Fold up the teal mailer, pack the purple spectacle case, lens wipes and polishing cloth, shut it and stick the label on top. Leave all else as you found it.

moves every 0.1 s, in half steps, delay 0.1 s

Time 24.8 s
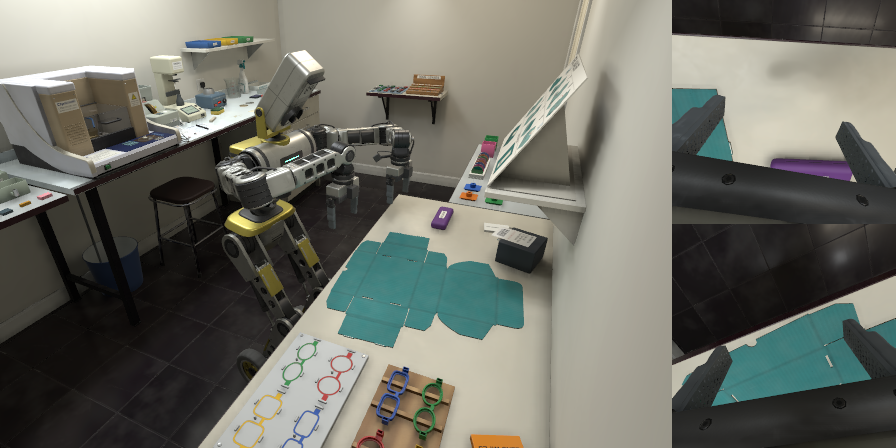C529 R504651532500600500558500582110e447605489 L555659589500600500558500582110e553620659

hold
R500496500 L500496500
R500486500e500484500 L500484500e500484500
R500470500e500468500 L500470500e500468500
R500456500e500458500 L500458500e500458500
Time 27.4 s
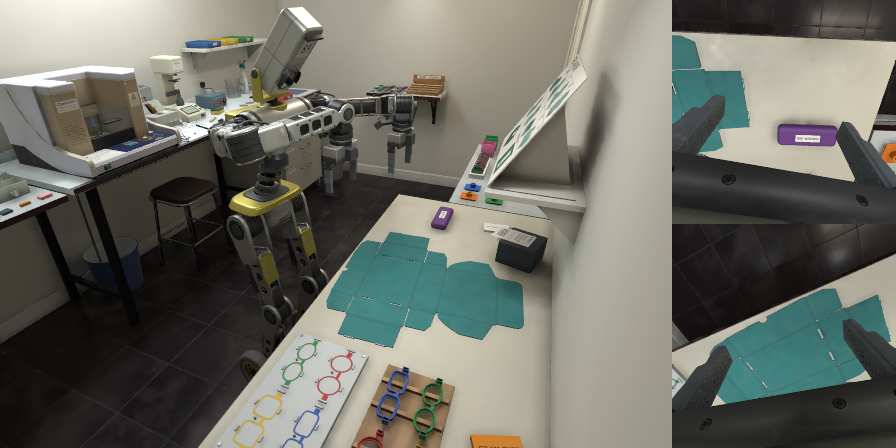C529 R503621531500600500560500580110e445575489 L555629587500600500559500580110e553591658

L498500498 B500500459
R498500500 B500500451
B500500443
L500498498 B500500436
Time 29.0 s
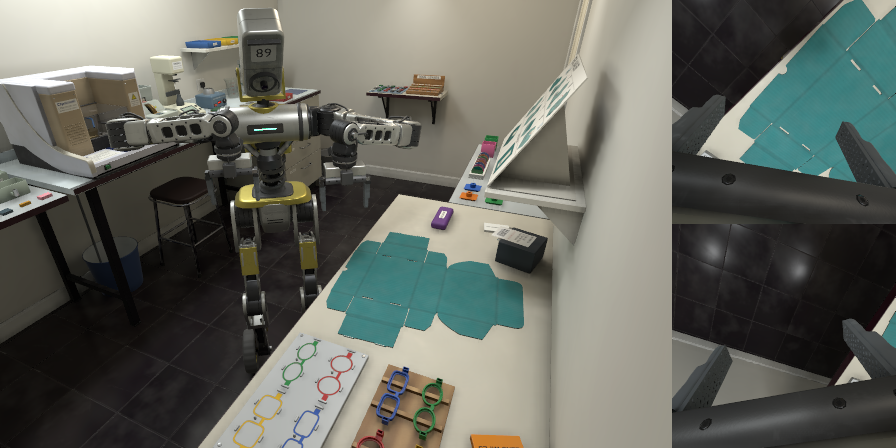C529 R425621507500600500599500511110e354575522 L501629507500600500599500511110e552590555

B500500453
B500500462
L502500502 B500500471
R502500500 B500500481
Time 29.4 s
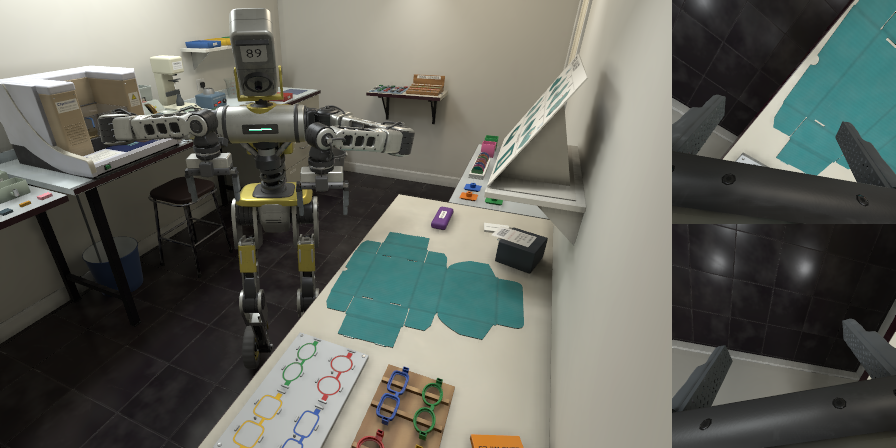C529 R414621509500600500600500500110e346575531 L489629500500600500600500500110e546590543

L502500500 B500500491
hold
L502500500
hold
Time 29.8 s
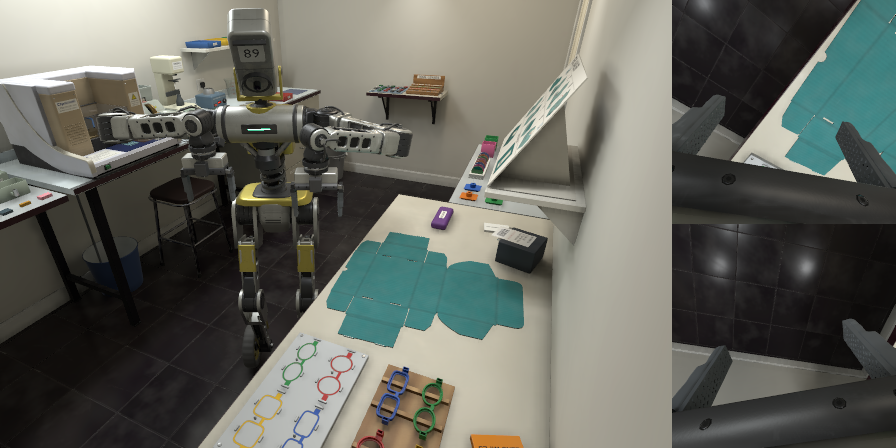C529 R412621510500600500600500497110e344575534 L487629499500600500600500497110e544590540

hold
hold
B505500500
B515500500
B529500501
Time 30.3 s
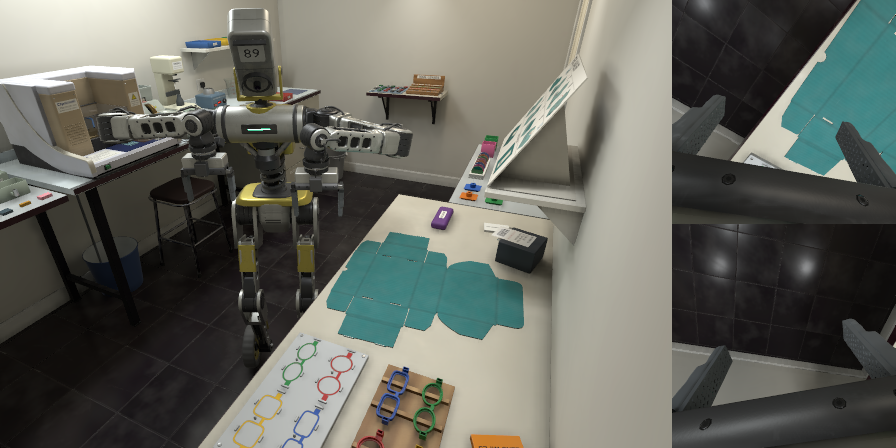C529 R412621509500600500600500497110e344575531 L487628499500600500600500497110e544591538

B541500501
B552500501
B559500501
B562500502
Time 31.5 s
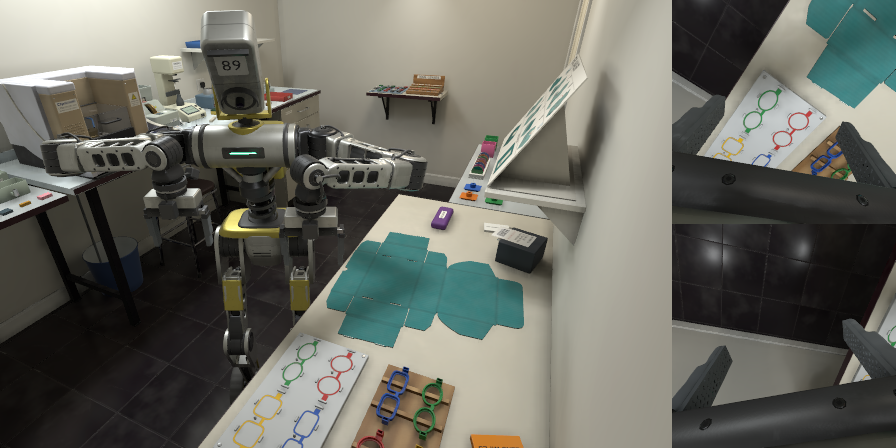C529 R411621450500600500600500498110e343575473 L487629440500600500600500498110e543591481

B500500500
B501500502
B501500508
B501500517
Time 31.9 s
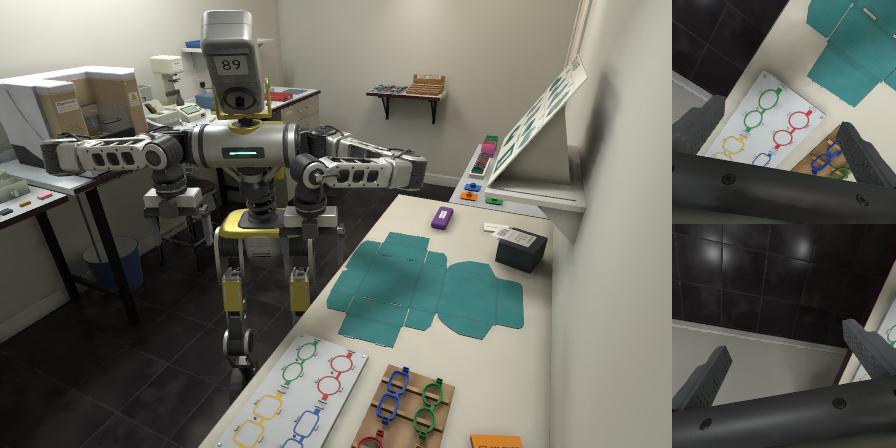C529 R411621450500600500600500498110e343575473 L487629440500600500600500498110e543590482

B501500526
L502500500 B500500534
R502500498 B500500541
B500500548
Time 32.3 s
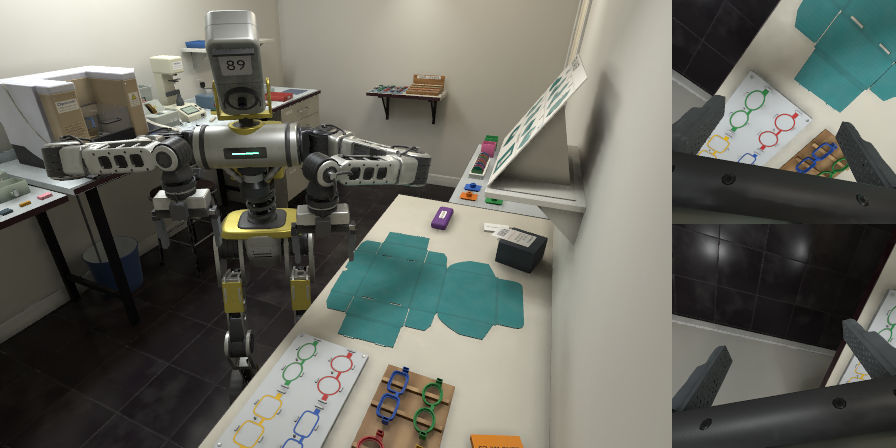C529 R420621448500600500600500507110e352575464 L496629445500600500600500507110e550590493

L502500500 B500500555
B500500562
B500500567
B500500572
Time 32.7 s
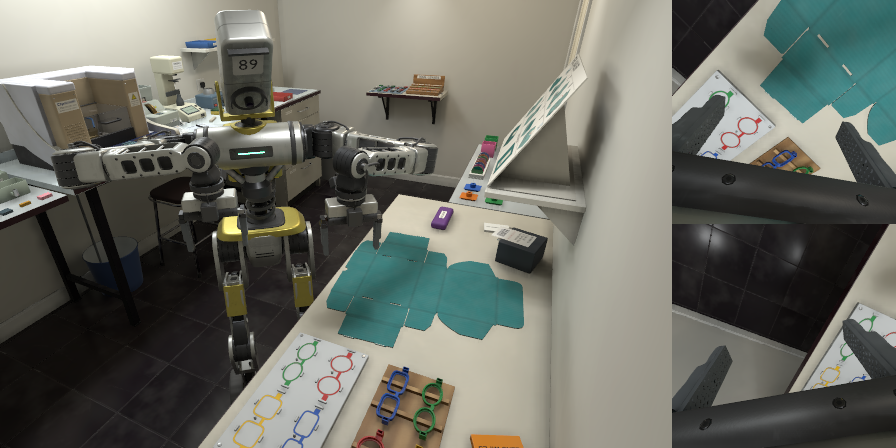C529 R435621447500600500598500521110e363575454 L511629455500600500598500521110e556591508

B500500576
L500500502 B500500579
R502500500 B500500581
B500500582
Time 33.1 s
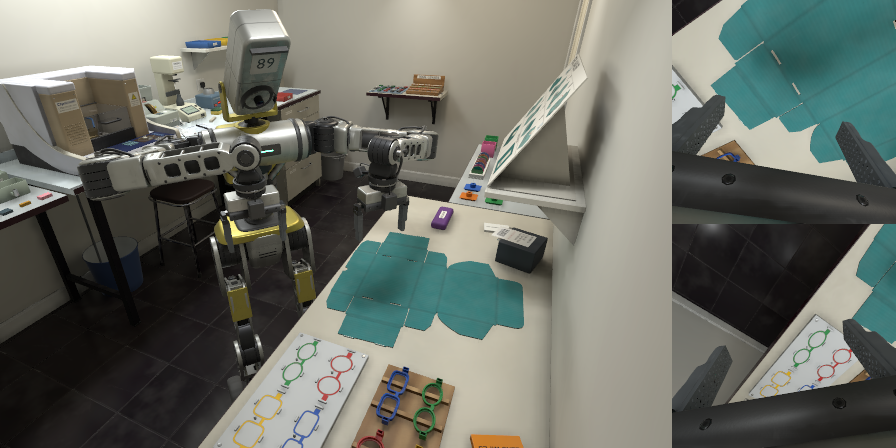C529 R460621450500600500589500546110e393575437 L532629477500600500589500546110e562591544

B500500583
B500500583
B500500582
B500500580
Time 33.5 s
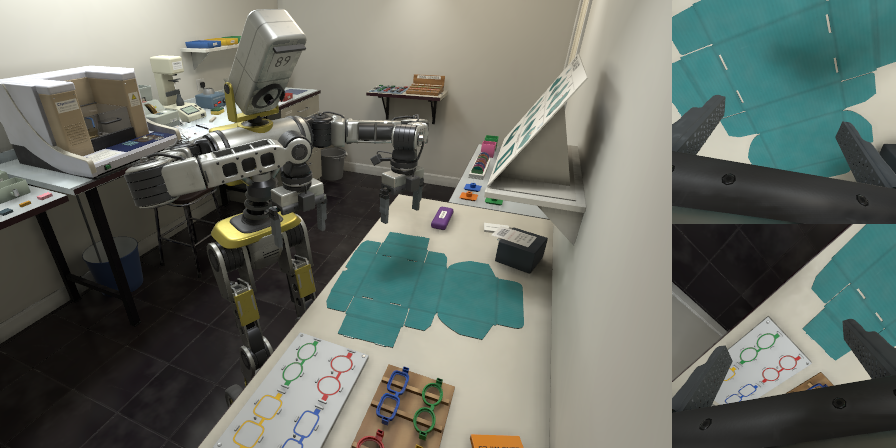C529 R484621459500600500575500566110e422575430 L546629503500600500575500566110e559591576

B500500577
B500500573
B500500568
R498500500 B500500563
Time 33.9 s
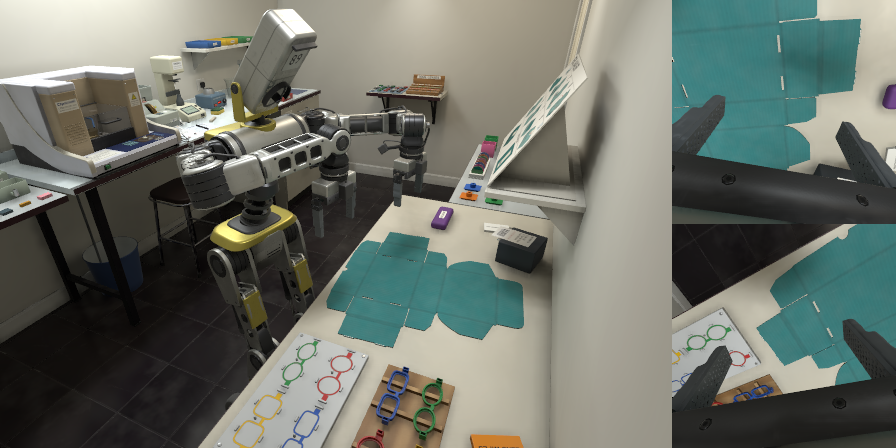C529 R503621473500600500558500581110e448575430 L553629529500600500558500581110e550591602

B500500557
B500500551
L500500498 B500500544
B500500536
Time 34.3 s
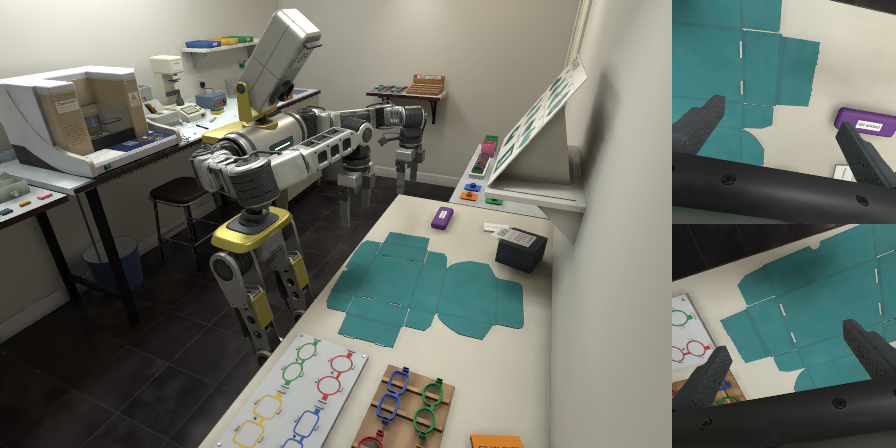C529 R514621485500600500544500590110e467575433 L555629549500600500544500590110e540591620

B500500528
R498500498 B500500519
B500500511
L500500498
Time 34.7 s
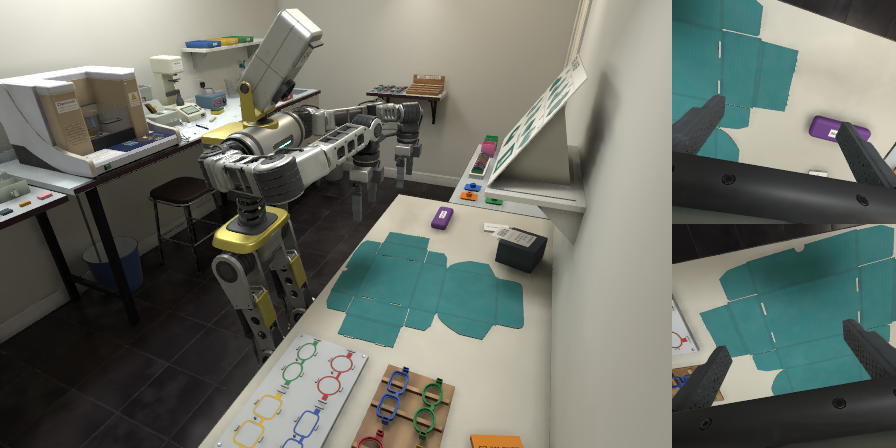C529 R519621491500600500537500593110e473575435 L555629558500600500537500593110e536591625

hold
hold
hold
hold
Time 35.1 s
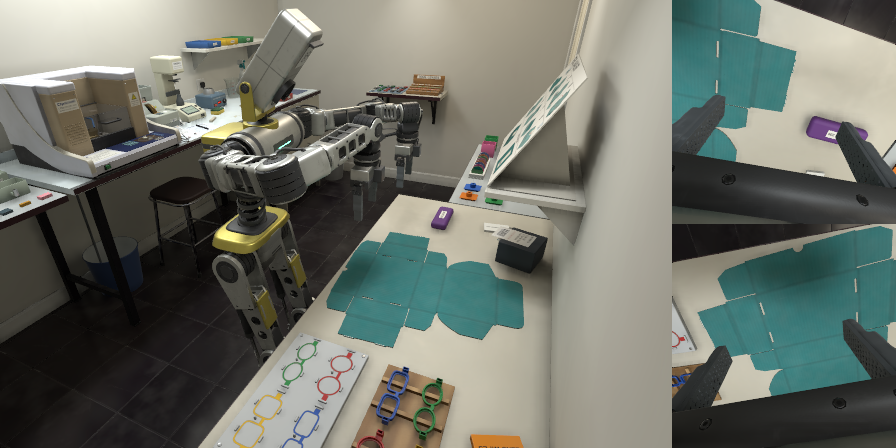C529 R519621491500600500537500593110e474575435 L555629558500600500536500593110e536591626

R504500499
R517502493502500498500
R537506484507498495500
R557512473509498493500e505532497
R572520457509498493500e507542497
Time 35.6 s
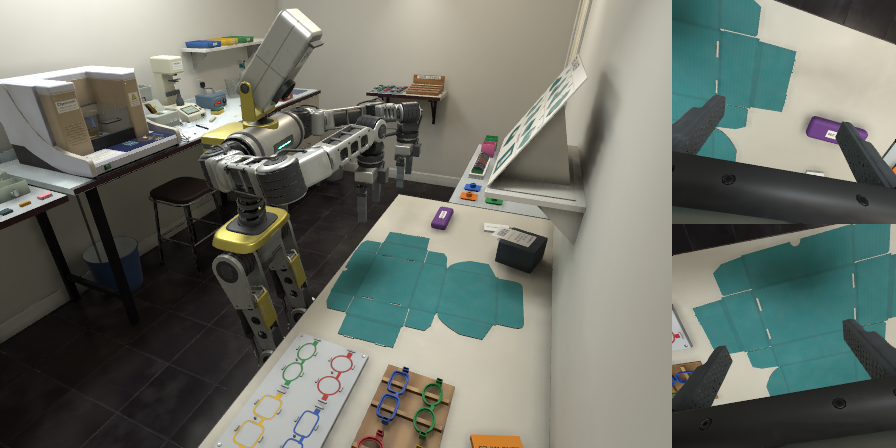C529 R523621489502600502536497593110e474576435 L555629558500600500536500593110e536591626

R581532440508498491500e505548497
R580542420508498491500e503554496
R573558403505498493500e503560496
R561572390e496560497
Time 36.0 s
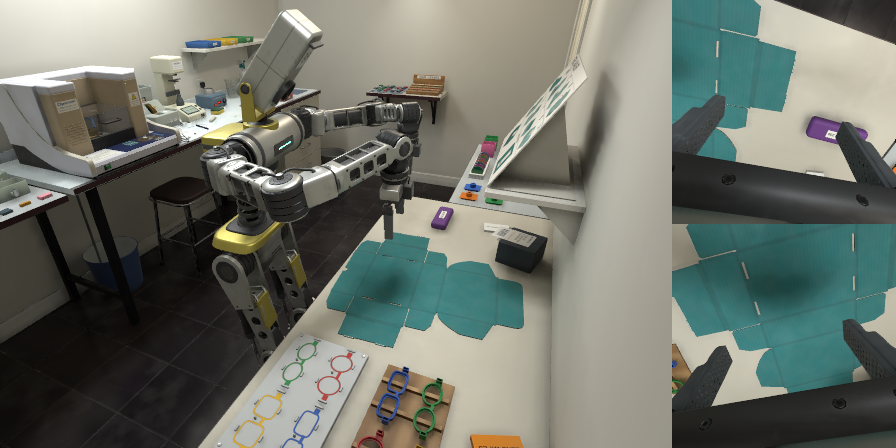C529 R541629474507599510534488593110e475590435 L555629558500600500536500593110e536591626

R543582386498502498500e496558499
R523588386496502501500e496556501
R506588393495500505500e490548500
R493578410495500507500e491542503
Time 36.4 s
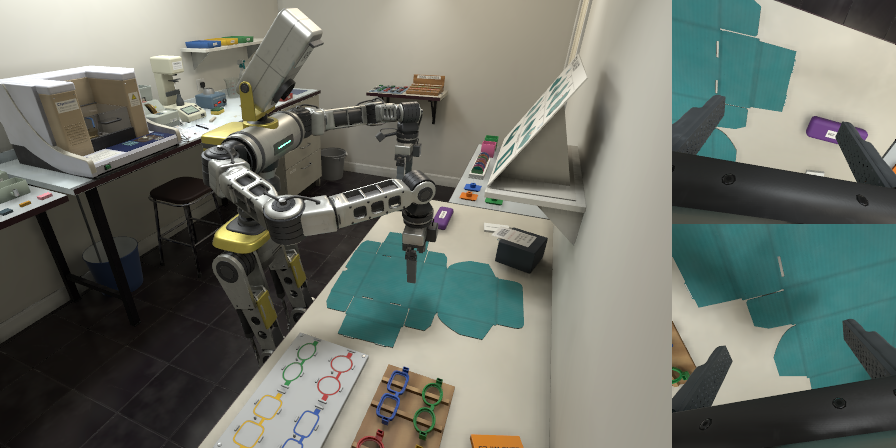C529 R549647450506599509534489593110e474601435 L555629558500600500536500593110e536591626

R487562431495500505500e492532501
R487542455497500504500e494518499
R492520476498500502500e496506497
Re500504500
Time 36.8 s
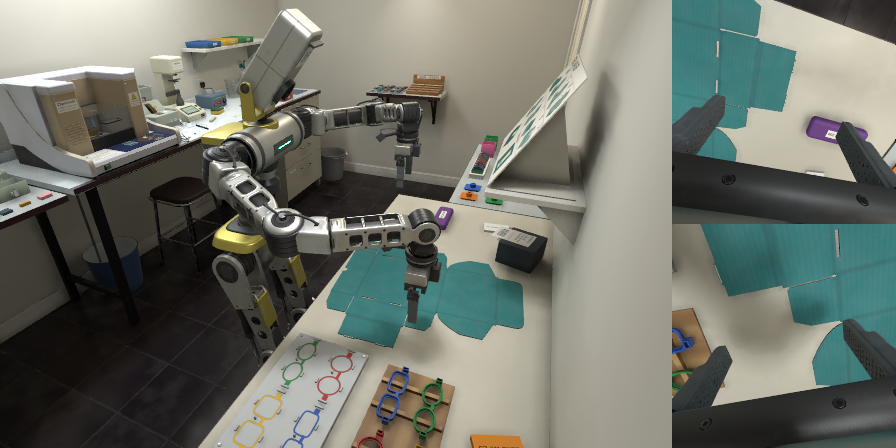C529 R546659437503600507535492594110e473606435 L555629558500600500536500593110e536591626

hold
hold
hold
L499522457489500504460
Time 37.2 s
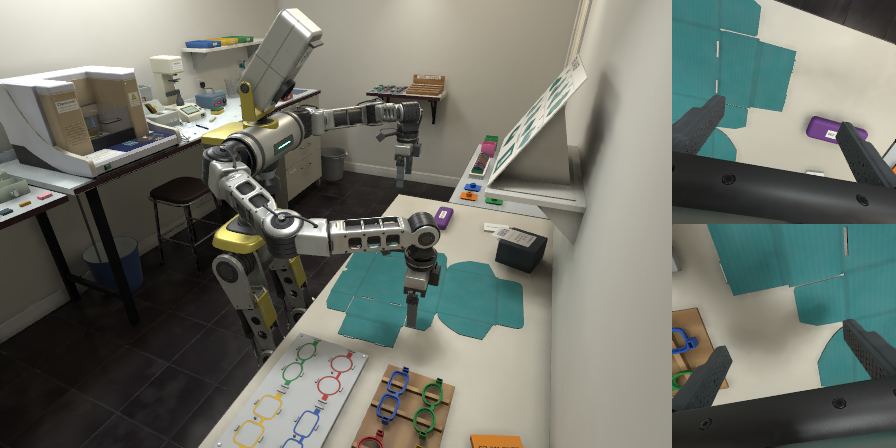C529 R546659437503600507535493594110e473606435 L555629558500600500536500593110e536590626

L498546415476500508460
L497556396472498512460
L497554396472498512460
L495552396472500510460
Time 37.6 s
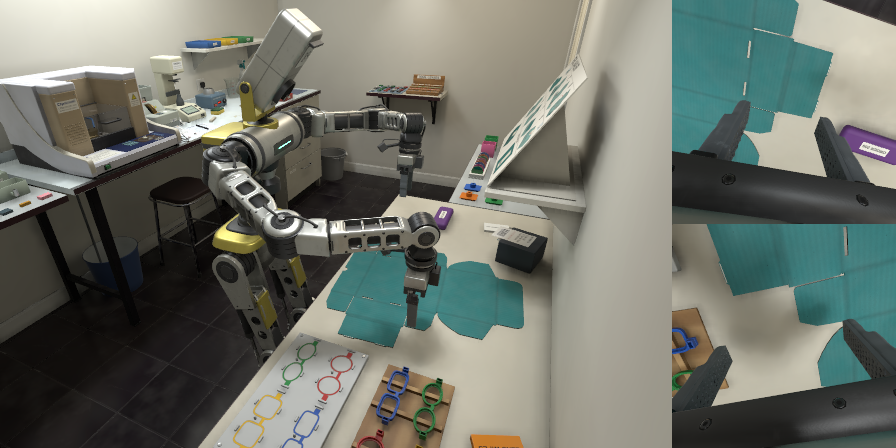C529 R546659437503600507535493594110e473606435 L554636544495599487536514592065e538596619

L497552396472500510465
L497552396470498509500e504540450
L497552396470498509500
L496550400472498510500
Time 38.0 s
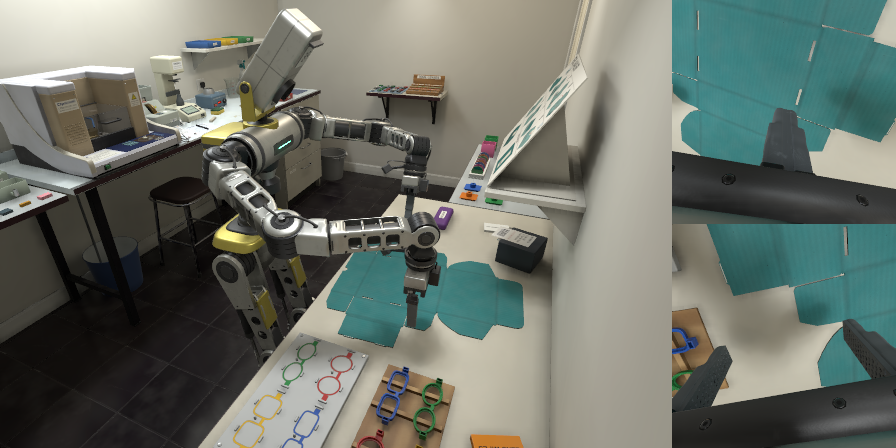C529 R546659437503600506535493594110e473606435 L553649519487593465533538587000e539607606

R500500500 L497546408474500510500
L498538425479500507500
L499526445483498503500
L501514472
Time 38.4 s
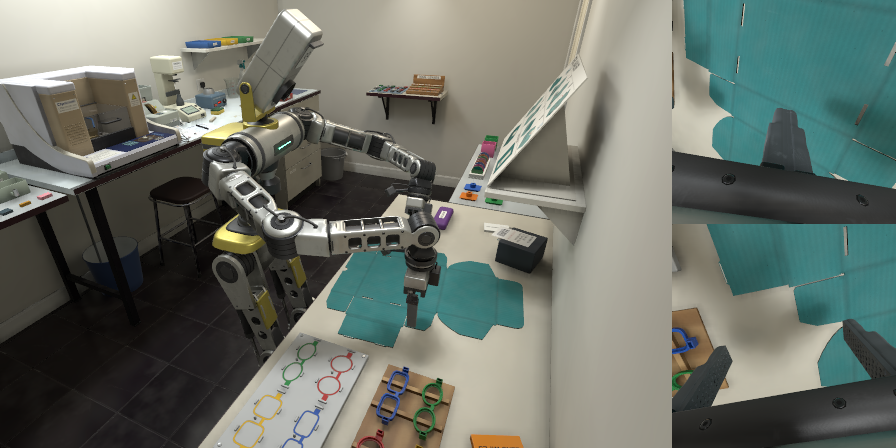C529 R546659437503600506535493594110e473606435 L553658501481584450529554579000e538615596

L502504490
L500500498
hold
R500502500500500500460 L500504502
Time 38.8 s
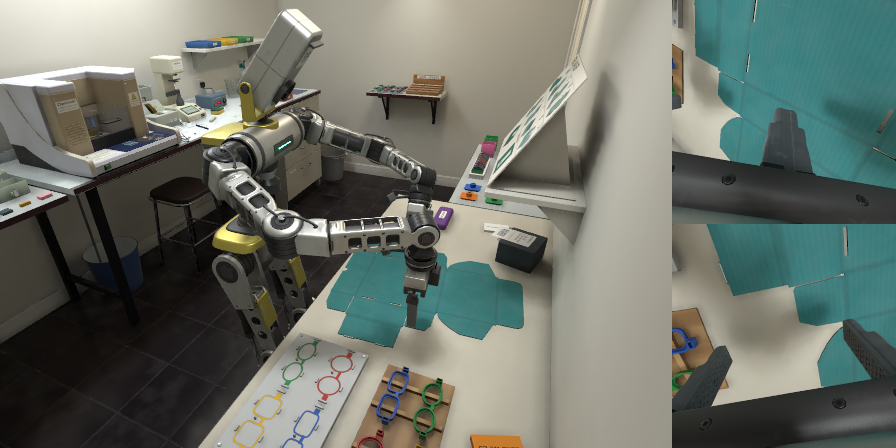C529 R546659437503600506535493594110e473606435 L553659499481583448529556578000e538616595

R500516500500500500460 L500526500500500502500
R500532500500500500460 L500552500
R500540500500500500460 L500564500
R500538500500500500460 L500560500
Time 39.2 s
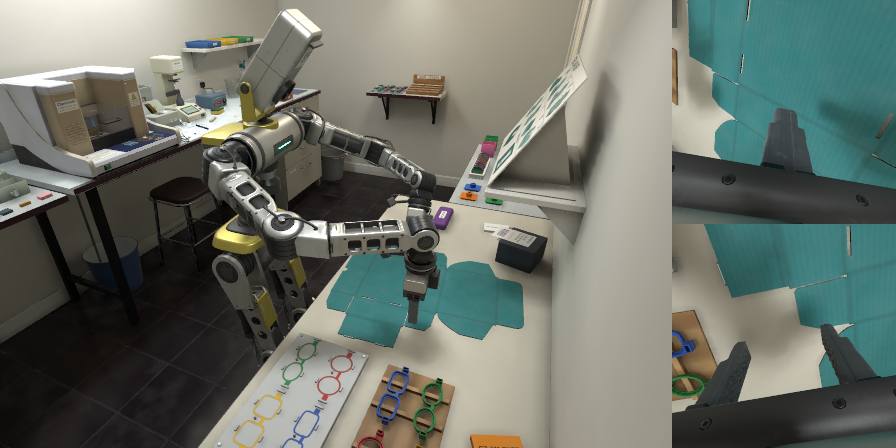C529 R546664437503600507535493594049e473609436 L553666499480583448528556578000e536620594

R500534502500500500466 L500548500
R500532502 L500540500e494510497
R500526500 L500532500
R500524500 L500528500
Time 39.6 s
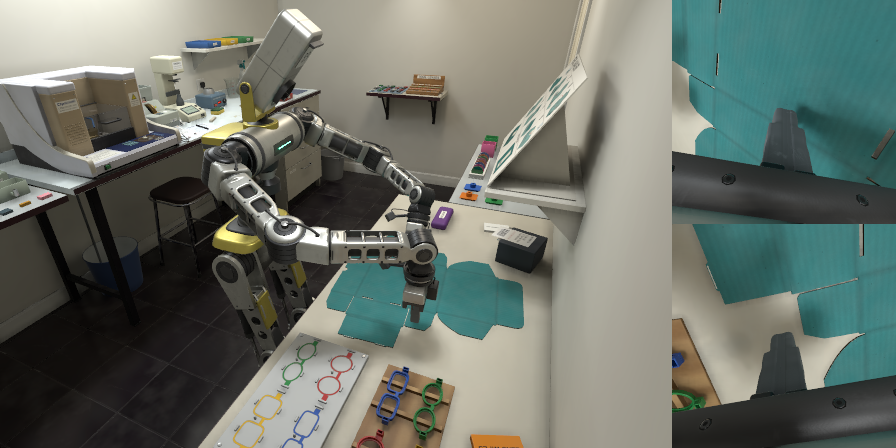C529 R546671437503600507535493594000e473611437 L553677499481583448528556578000e534623593

R500520500 L500528500
R500518500 L500528500
R500516500 L500520502
R500516498 L500518502
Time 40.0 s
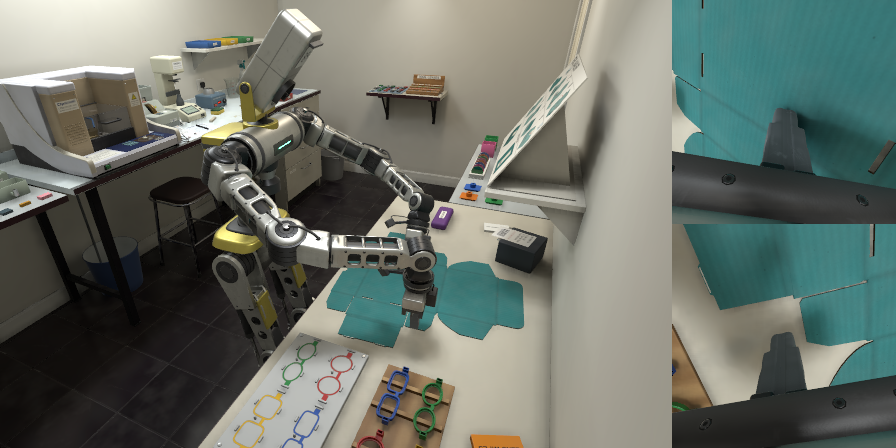C529 R546674437503600507535493594000e473613437 L553680499481583447528556577000e534625593

R502512498
hold
hold
hold
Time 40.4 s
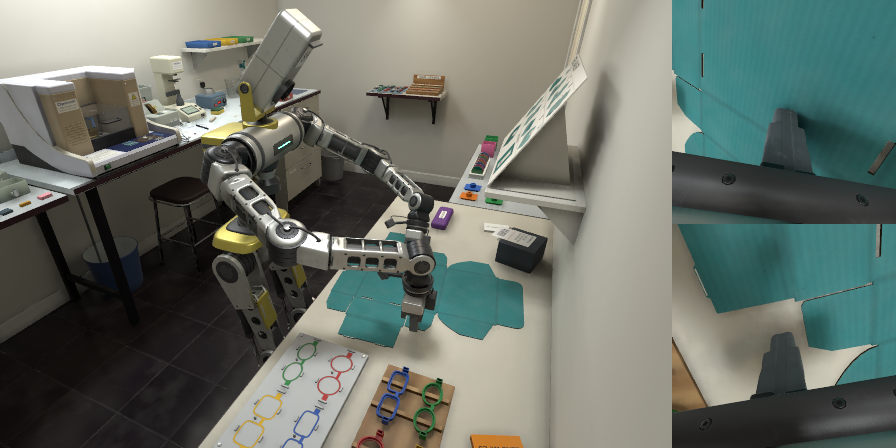C529 R546677437503600506535493594000e473613438 L553680499481582447529557577000e534625593

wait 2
R502502498
hold
R502502498
R502500498
hold
R502504498 L500520502
R502520500 L497528504
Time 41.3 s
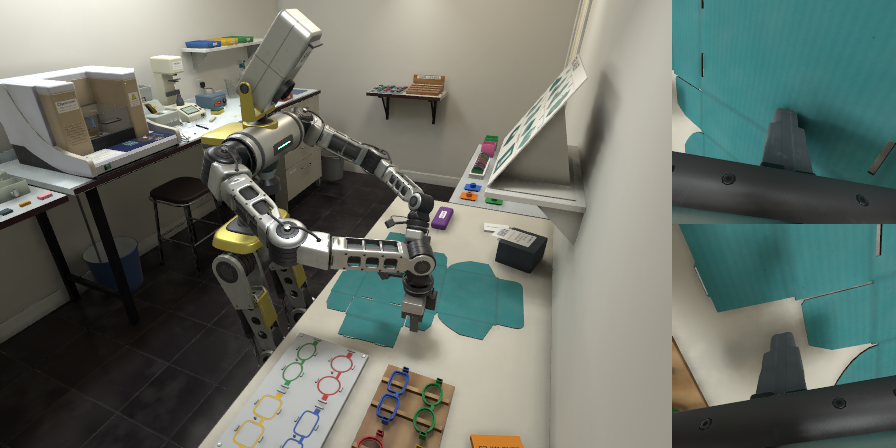C529 R546677437503600506535493594000e474613438 L553680499481582447529557577000e534625593

R501534504 L497536506
R503532507500500502500 L497538506
R507520509
R508510513
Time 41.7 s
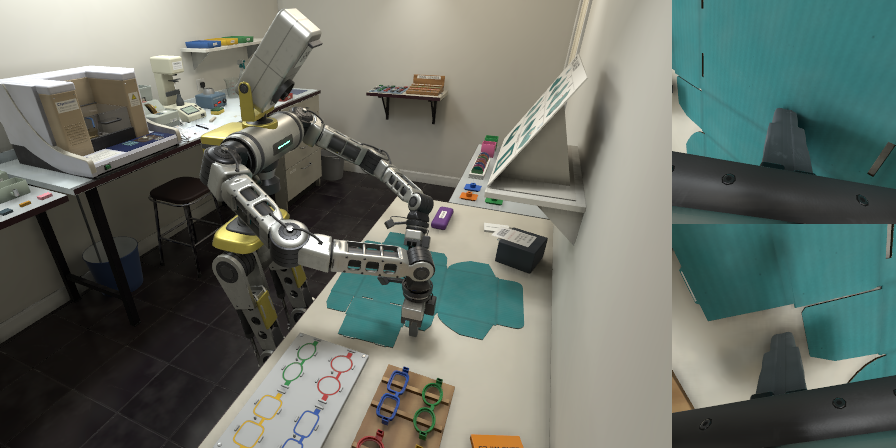C529 R547682439502600506535493594000e475616440 L553681499481582445529558576000e533626593

R508504513
R509504518
R509502518
R506494511502500500500
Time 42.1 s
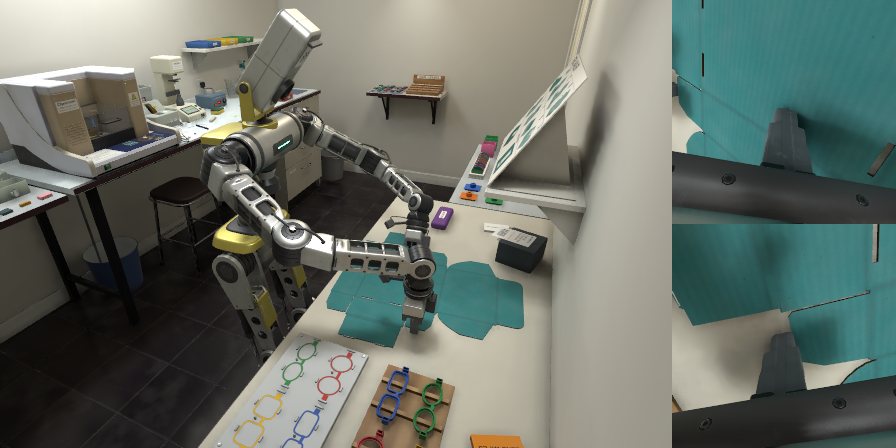C529 R547682441502600506535494594000e476616441 L553681499481582445529558576000e533626593

R506486511504500499500
R508478513
R508472513506498499500
R509468520509498497500
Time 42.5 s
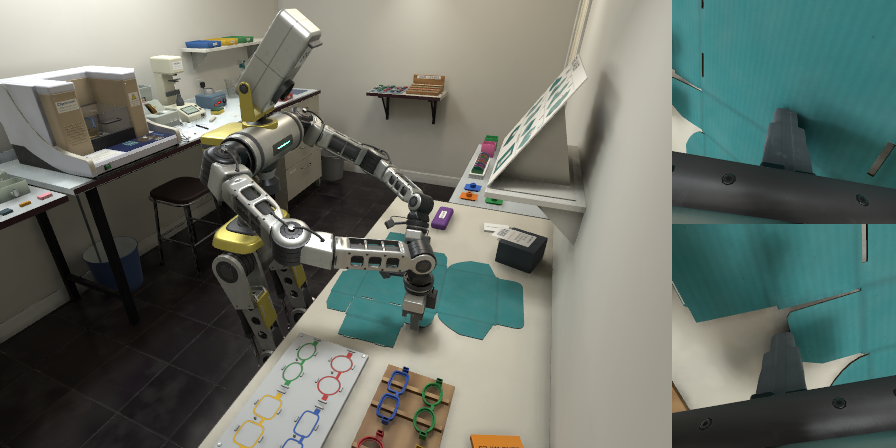C529 R548677442503600507535493593000e475614440 L553681499481582445529558576000e533626593

R512468524509500497500
R515468533509500497500
R517468541509498497500
R518476548509498497500
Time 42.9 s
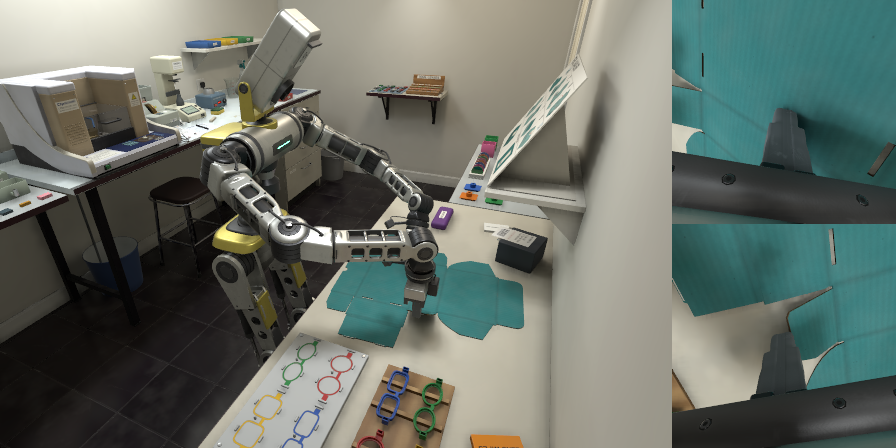C529 R549669446505599511535488593000e476611439 L553681499481582445529558576000e533626593

R520486552509498497500
R521496554510498500500
R521506554508498499500
R520518552508500499500
